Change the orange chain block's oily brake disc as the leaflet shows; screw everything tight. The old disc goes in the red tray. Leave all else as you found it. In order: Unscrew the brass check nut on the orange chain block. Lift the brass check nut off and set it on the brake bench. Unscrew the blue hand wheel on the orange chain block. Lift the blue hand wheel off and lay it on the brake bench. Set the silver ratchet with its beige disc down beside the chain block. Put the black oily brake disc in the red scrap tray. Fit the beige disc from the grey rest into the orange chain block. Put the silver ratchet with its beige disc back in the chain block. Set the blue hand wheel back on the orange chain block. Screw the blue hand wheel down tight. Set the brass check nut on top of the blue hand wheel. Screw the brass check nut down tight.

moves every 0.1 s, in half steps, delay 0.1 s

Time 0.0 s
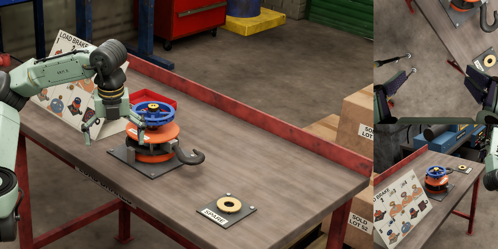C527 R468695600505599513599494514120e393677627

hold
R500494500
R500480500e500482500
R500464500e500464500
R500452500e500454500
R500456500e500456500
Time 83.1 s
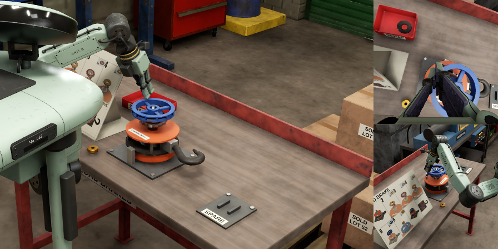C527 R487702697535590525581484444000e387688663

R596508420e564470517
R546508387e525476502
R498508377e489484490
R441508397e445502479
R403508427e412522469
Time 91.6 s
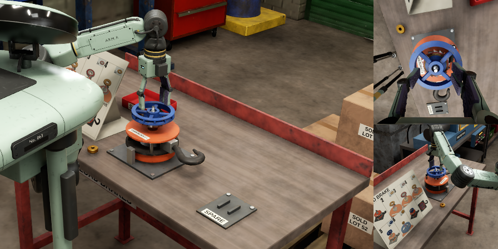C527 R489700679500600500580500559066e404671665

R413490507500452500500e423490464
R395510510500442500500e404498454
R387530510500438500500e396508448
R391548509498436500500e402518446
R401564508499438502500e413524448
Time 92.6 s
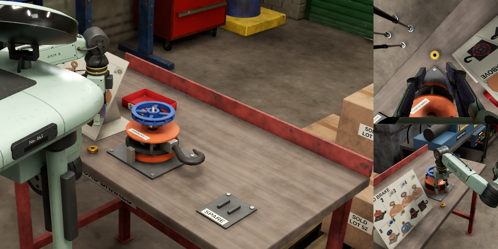C527 R445724682500600500488500599045e364680641

R490564500500466502500
R496540501500478500500
R500516500
hold
R500500500500500500500
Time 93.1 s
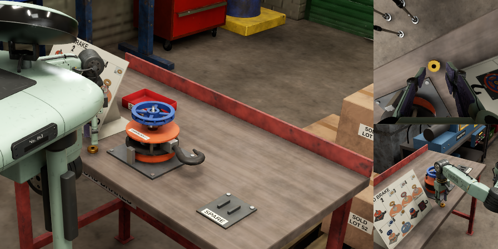C527 R443737682500600500466500594045e363682640

hold
R500502500
R501510496
R500520494
R500528494
R501530496
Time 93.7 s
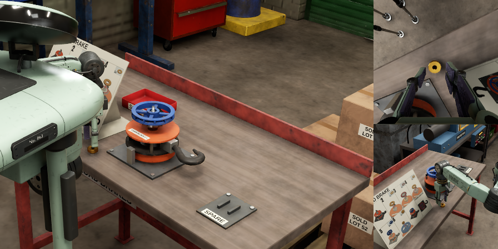C527 R443739682500600500466500594045e362683640

R500528498e500506502
R500522500
R500512500
hold
hold
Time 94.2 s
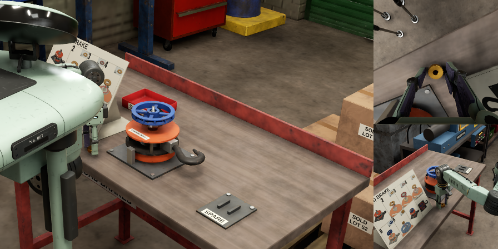C527 R443745681500600500466500594045e362685641

R500500500500500500460
R500500500500500500460
R500500500500500500460
R500500500500500500460
R500500500500500500465
hold
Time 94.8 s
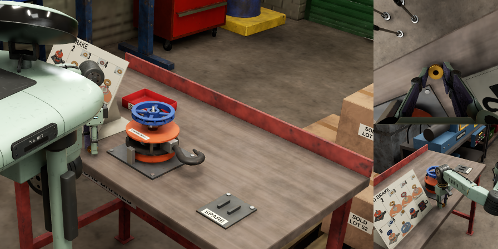C527 R443745681500600500466500594032e362685641

hold
hold
hold
hold
R500486500
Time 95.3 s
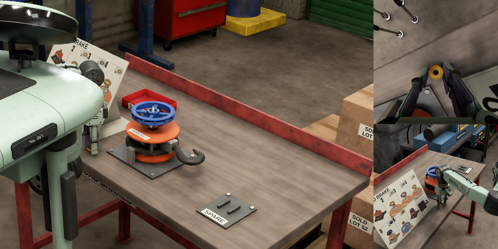C527 R443745681500600500466500594031e362685641

R500468500500496500500
R502442500500480500500
R506418500500462500500e516444490
R518396500500448502500e526436496
R531388499498442500500e534458514
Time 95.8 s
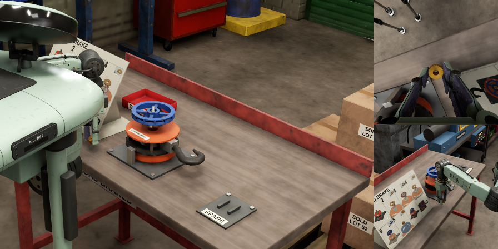C527 R443734681500600500453500588031e363679639

R547388497498438500500e546476536
R563394497498438500500e558482549
R581406494500438500500e575470553
R596422495500436500500e586462548
R608442494500438500500e596460544
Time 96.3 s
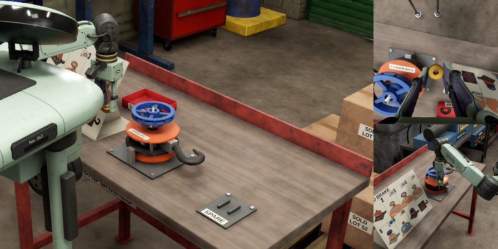C527 R457706681500600500414500551031e376670648

R614462494500440500500e599470543
R610482493500444500500e595486542
R597500494502450500500e583498537
R567512496502462500500e553504524
R537518499500476500500e529512517
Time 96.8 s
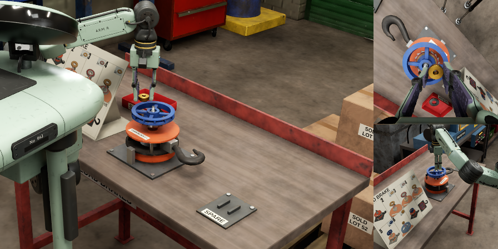C527 R487697679499600500400499497031e404663660

R515514500500490498500e509514512
Re501510506
hold
hold
R499506502
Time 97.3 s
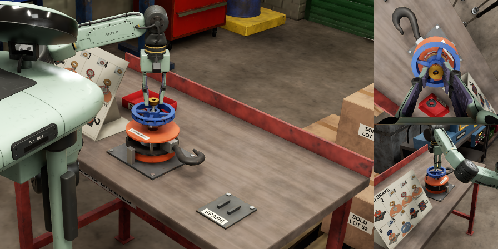C527 R490699679500600500400500490031e405665662

R499512504
R499516502
R500516500
R500514500
R500512500
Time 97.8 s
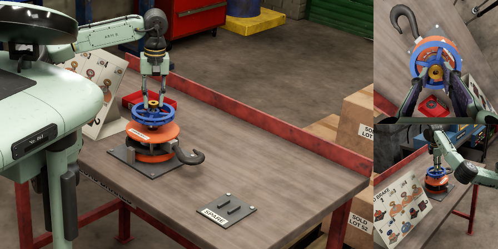C527 R490703679500600500400500490031e404667663

hold
hold
R498506500500548500500
R498504500500598500500e508540523
R498504500500622500500
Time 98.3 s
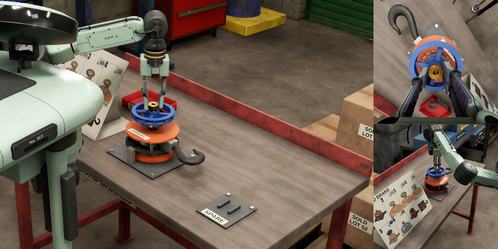C527 R490703679500600500401500513031e405671665

R498504500500614500510e506532517
R498504500500578500505
hold
hold
R497500497
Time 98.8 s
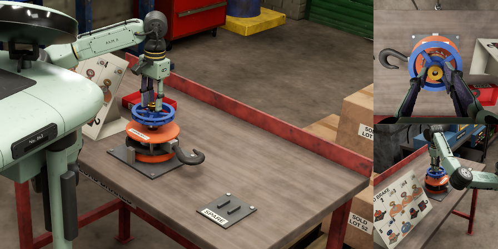C527 R489704679500600500429500571036e406676668

R476498479e475494490
R458496463e454494483
R468496465
R498500484
R530502513
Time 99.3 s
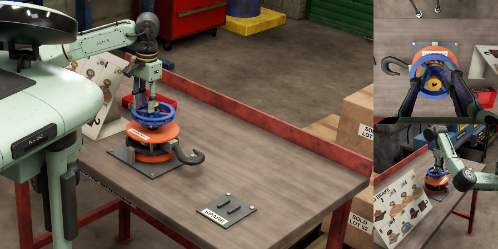C527 R484703673500600500429500571036e400675665

R549502539
R558500551
R558500551e557496513
R534500537
R504500517
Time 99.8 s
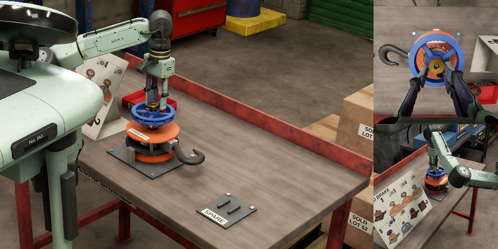C527 R495704684499600499429500571036e413674669

R470500489
R450500465
R444500448e438502483
R446500448e442500482
R468500463
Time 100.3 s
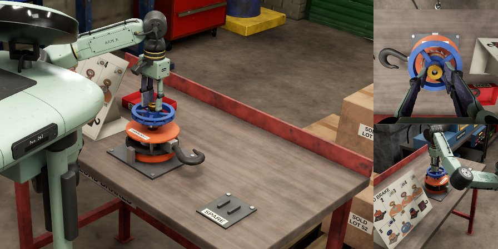C527 R488704678500600500429500571037e404675667

R500500482
R532502511
R551500539
R559502553
R556502552e557496513
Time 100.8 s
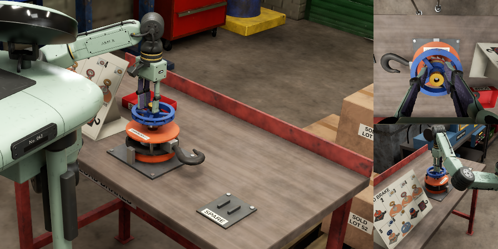C527 R490704679499600500429500570037e408675668

R532502537
R504500517
R470500489
R450500463
R444500448e438500483
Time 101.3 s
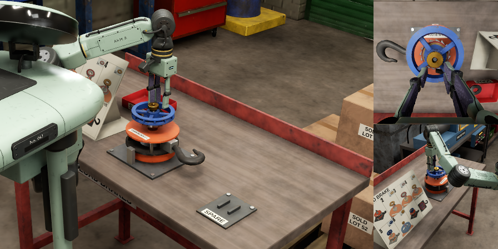C527 R493704684500600500429500571036e410675668

R446500448
R467500461
R500500482
R532500513
R549500539
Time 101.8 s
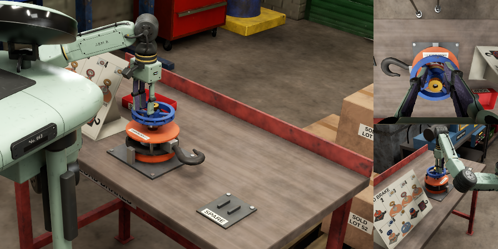C527 R484704673500600500429500571036e400675665

R559502553e562494515
R556502552e557494513
R532502537
R504500517
R472500486
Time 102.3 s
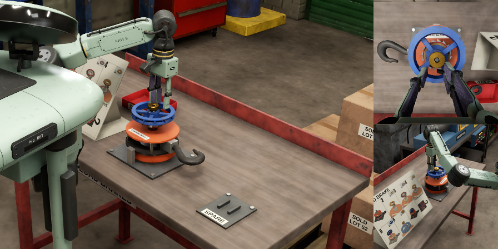C527 R496704685499600499429500571036e412675669

R456500464
R467500469
R485500489
hold
R498500500
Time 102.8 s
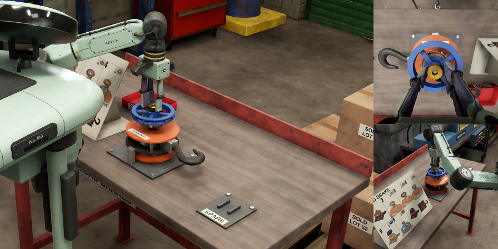C527 R490704680500600500429500571037e406676667

R495500497
R474500480e475496490
R457498461e457496484
R468498465
R500500482
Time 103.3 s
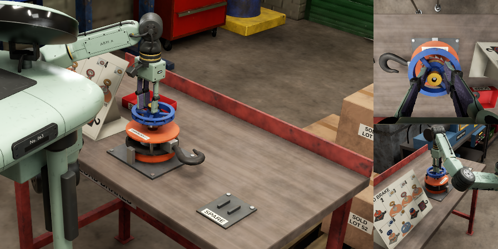C527 R485704676500600500429500571036e401675666

R532502513
R549500539
R558500551
R556500552e557496513
R534500539e534496506
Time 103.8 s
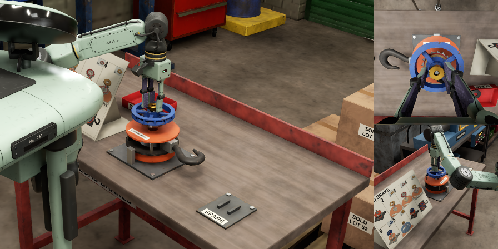C527 R493704681499600500429500570037e411675669

R504500517
R470500489
R450500463
R444500448e438502483
R446500448e444498481
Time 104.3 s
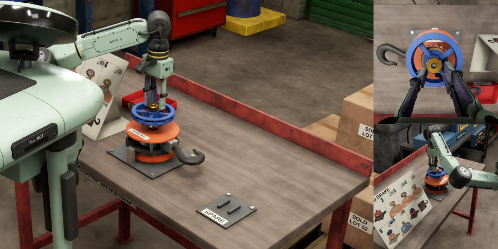C527 R491704681500600500429500571037e407675668

R470500462
R500500482
R528502514
R543500539
R532500535
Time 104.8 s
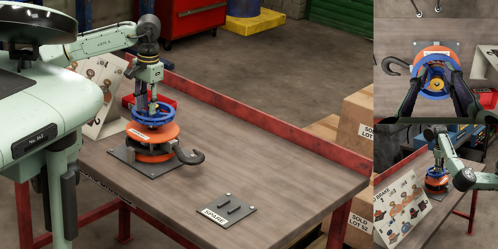C527 R487704676500600500429500571036e405675667

R513500517
hold
R498500500
hold
R500502500500500500464
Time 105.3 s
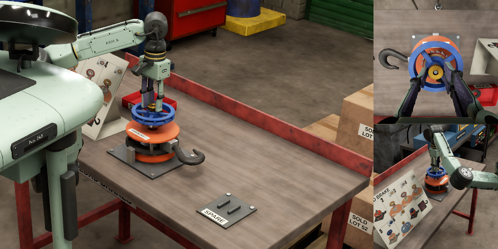C527 R490705679500600500429500571036e406675667

hold
hold
hold
hold
hold
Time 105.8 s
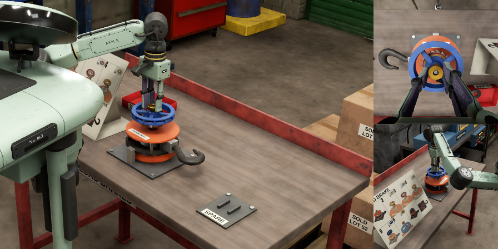C527 R490705679500600500429500571032e406675667

hold
hold
R498500500500508500500
R500500502500544500500e500504502
R500500502500582500500e500496498
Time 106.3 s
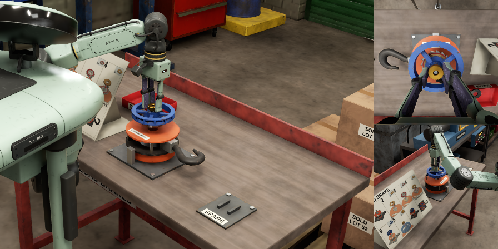C527 R490705679500600500431500572031e406676668

R500500500500600498500e500500500
R500500500500606498500e498498499
R500500500500606498500e500504502
R500498500500606498500e498500499
R500498500500604498500e500504502
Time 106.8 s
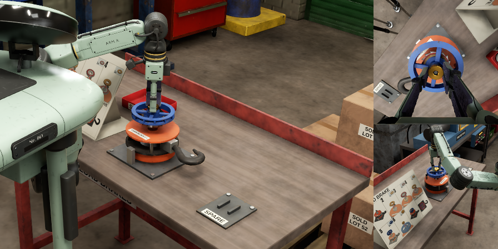C527 R490705679499600500518500598031e406675667

R500498500500606498500e496500499
R500498500500606498500e497492497
R500498500500604498500e498498499
R500498500500606498500e500500500
R500498500498600499500e500500500
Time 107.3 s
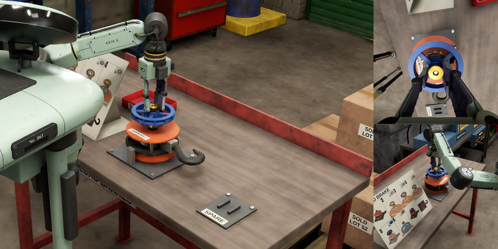C527 R490705679500600501586500551031e406675667

R500498500500566500500
hold
R500498500500510500500
hold
hold
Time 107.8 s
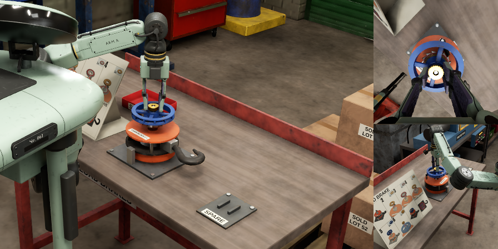C527 R490705679499600500600500508031e406675667

R500498500500504500513
hold
hold
hold
R500500500
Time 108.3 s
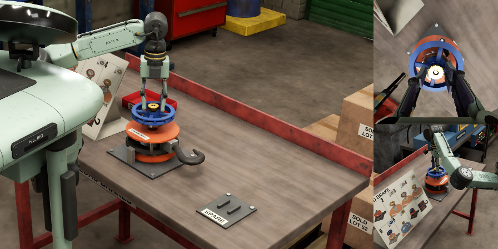C527 R490704679500600500600500506044e406675667

R500488500
R498472499503498497500
R493448489514482488500e476468477
R484428479526462479500e451452459
R477422465530452472500e431452447
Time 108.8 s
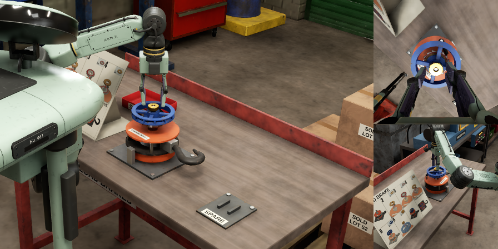C527 R489697678505600507599494515044e401669663

R473428457531452467500
R477448465522462472500
R484468477514476480500
R494488491504488491500
hold
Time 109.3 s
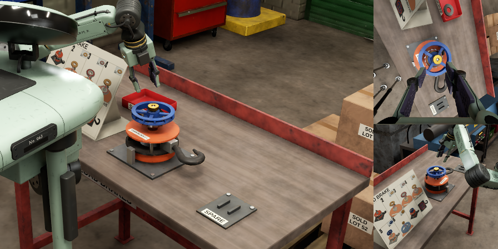C527 R483683670521593532585467541044e389664653

R500500500
hold
hold
hold
hold
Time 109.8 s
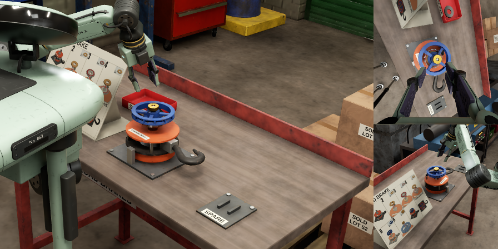C527 R483683670520593531584467542044e389664653

hold
hold
hold
hold
hold
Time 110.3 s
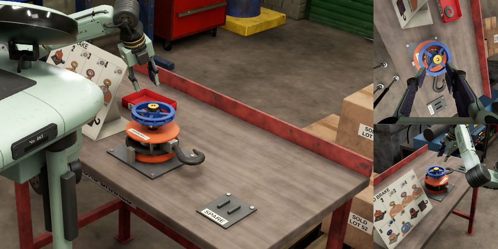C527 R483683670520593531584467542044e389664653

done
